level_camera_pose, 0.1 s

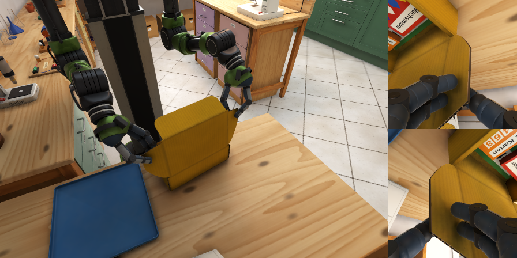R -144 438 366, 65 75 -13, 19 0 98, 7, tips 0 -15 146, 12 7 146, -12 11 147. L 110 438 530, -16 75 -65, 97 1 -23, 2, tips 0 11 146, 12 -4 145, -12 -11 147. Base. Camera 1407, -3 69 72, 100 5 0
R464609341565575487519500598007t500500500i500500500m500500500 L527609383484575435597501477002t500500500i500500500m500500500 B500500500

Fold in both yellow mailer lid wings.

R465610346562573471542500591000t500507497i500499500m500495498 L523610384501573432600500502000t500490496i500502499m500508497
